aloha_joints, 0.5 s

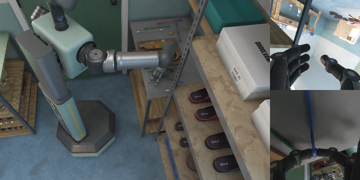R joints 93 46 -123 79 -64 28 -86, 503 -324 804, -26 26 -93, -86 -51 10, 6, tips 0 -14 129, 23 93 137, 0 10 131, -23 86 141. L joints 36 27 -138 66 -68 43 -126, -80 305 652, -99 -9 -6, 11 -95 -30, 22, tips 0 21 145, 23 -19 147, 0 -19 147, -23 -19 147. Torso joints 727. Base. Camera -338 -839 2089, 42 34 -84, 68 -73 4
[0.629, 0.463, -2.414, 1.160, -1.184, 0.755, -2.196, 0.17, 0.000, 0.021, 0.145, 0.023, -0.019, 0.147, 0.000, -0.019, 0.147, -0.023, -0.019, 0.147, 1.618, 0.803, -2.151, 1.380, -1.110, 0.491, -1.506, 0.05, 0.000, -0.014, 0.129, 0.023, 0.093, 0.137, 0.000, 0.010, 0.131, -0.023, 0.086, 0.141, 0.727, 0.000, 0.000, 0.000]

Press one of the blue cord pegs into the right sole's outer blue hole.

[0.627, 0.460, -2.415, 1.154, -1.184, 0.757, -2.198, 0.17, 0.000, 0.021, 0.145, 0.023, -0.018, 0.147, 0.000, -0.018, 0.147, -0.023, -0.018, 0.147, 1.909, 1.034, -2.074, 1.849, -1.172, 0.087, -1.321, 0.00, 0.000, -0.002, 0.120, 0.023, 0.084, 0.143, 0.000, -0.010, 0.117, -0.023, 0.077, 0.145, 0.728, 0.000, 0.000, 0.000]
